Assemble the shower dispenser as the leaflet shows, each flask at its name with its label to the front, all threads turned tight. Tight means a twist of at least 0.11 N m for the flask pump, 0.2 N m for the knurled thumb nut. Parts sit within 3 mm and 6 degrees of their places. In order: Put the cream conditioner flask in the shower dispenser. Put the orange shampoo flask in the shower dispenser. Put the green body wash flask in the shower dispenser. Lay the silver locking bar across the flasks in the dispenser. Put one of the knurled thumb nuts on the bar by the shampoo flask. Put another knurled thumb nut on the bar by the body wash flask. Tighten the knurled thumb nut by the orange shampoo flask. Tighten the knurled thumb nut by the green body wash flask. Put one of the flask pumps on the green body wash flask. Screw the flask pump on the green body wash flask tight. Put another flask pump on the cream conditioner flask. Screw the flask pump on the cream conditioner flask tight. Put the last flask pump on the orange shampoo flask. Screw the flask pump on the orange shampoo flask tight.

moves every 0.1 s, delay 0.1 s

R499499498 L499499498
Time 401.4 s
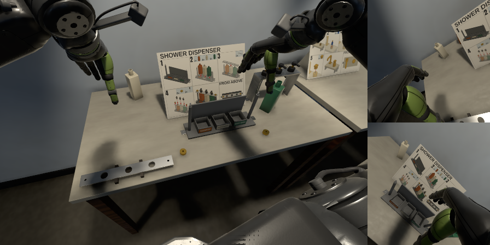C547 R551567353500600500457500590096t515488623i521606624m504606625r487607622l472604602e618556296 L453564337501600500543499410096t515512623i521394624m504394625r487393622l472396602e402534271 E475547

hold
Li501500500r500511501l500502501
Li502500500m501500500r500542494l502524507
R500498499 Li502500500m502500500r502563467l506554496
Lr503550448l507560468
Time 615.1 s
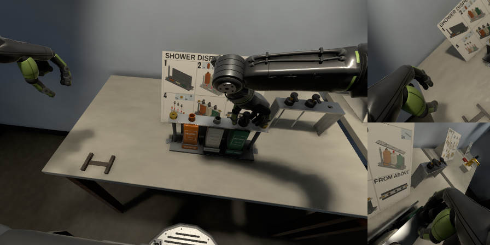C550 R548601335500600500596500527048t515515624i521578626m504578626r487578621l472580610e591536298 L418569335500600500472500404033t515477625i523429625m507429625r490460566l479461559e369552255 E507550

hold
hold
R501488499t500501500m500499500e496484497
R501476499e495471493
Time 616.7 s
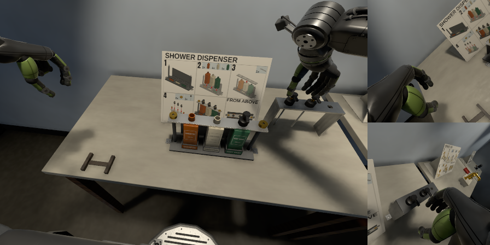C550 R592583351499600500594501535047t515516624i521578626m504577626r487578621l472580610e610526279 L417569335500600500472500404033t515477625i523429625m507429625r490460566l479461559e369552255 E507550

R552514519500497499500e509513496
R546515516500497500500e506513499
R536512513
R524509509
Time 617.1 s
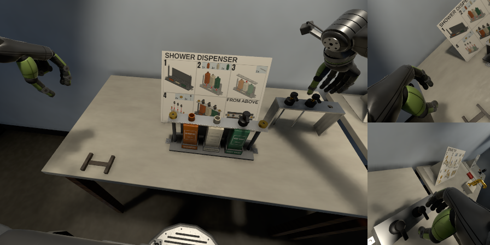C550 R613588359499600499592501539047t515516624i521578626m504577626r487578621l472580610e615532277 L417569335500600500472500404033t515477625i523429625m507429625r490460566l479461559e369552255 E507550

R511504504
R503501500501500499500
hold
hold
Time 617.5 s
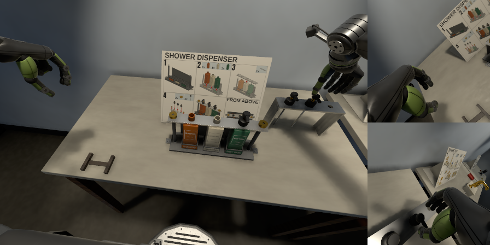C550 R618591361500600500592500539047t515516624i521578626m504577626r487578621l472580610e615534277 L417569335500600500472500404033t515477625i523429625m507429625r490460566l479461559e369552255 E507550

hold
hold
R499499500
hold
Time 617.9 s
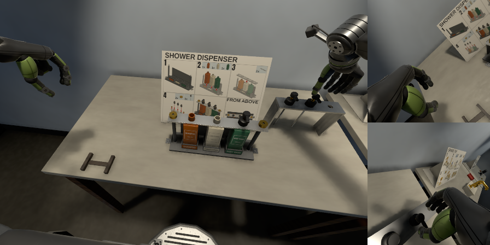C550 R618590361500600500592500539047t515516624i521578626m504577626r487578621l472580610e615534277 L417569335500600500472500404033t515477625i523429625m507429625r490460566l479461559e369552255 E507550

hold
hold
R501508500500499500500
R501518500500498500500
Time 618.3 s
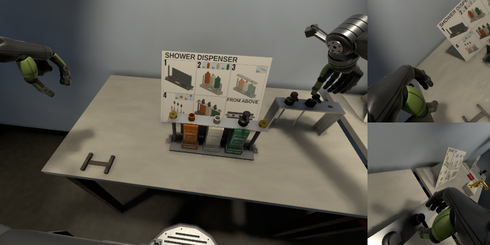C550 R617591362500600500592500539047t515516624i521578626m504577626r487578621l472580610e615534278 L417569335500600500472500404033t515477625i523429625m507429625r490460566l479461559e369552255 E507550

R501523500
R501524499
R501523499
R500519499e499506503
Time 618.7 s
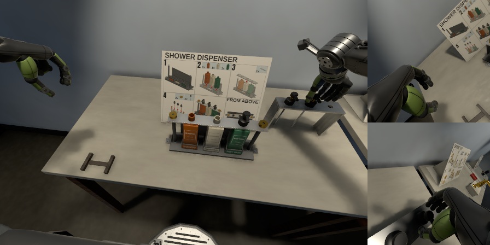C550 R618601362500600500592500540047t515516624i521578626m504577626r487578621l472580610e616538279 L417569335500600500472500404033t515477625i523429625m507429625r490460566l479461559e369552255 E507550

R500510498e499502502
R500502499e500501500
Re500501500
hold
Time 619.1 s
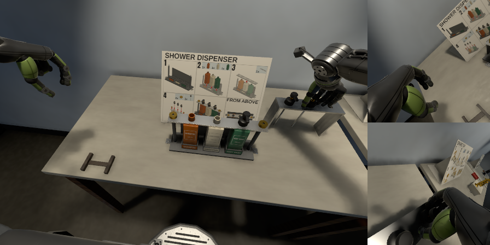C550 R618606362500600500592500540047t515516624i521578626m504577626r487578621l472580610e616540279 L417569335500600500472500404033t515477625i523429625m507429625r490460566l479461559e369552255 E507550

Rt500506500i500494500m500494500r500495500l500495500
Rt500512500i500488500m500488500r500489500l500489500
Rt500512500i500487500m500487500r500489500l500489500
Rt500511500i500494500m500494500r500489500l501489500
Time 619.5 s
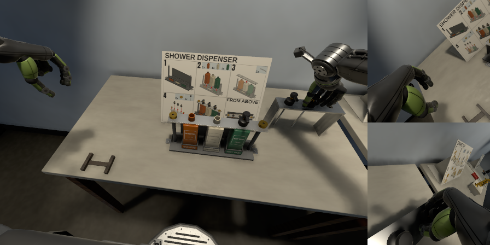C550 R618606362500600500592500540030t515524624i521569626m504569626r487571621l472572610e616541279 L417569335500600500472500404033t515477625i523429625m507429625r490460566l479461559e369552255 E507550

Rt500499500r500495500
Rt501511497i499493498m500497498r500494500l500495500
Rt502522493i499487496m500493497
Rt503530489i499484495m501492497
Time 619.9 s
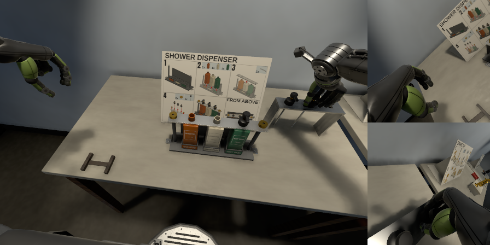C550 R618606362500600500592500540025t515526624i521566626m504566625r487562621l472563610e616540279 L417569335500600500472500404033t515477625i523429625m507429625r490460566l479461559e369552255 E507550

Ri499483494m501491497
Rt503529489i499481494m501489496r500498500l500498500
hold
Rt502527490
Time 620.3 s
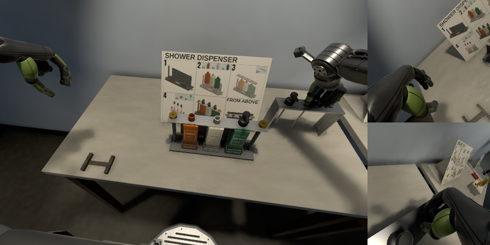C550 R618606362500600500592500540023t515528624i521567626m504566626r487559621l472562610e616541279 L417569335500600500472500404033t515477625i523429625m507429625r490460566l479461559e369552255 E507550

Rt502525491i499482494
R500497499t502523492i499483495m500490497
R500488499i499484495
R500475499t502522493
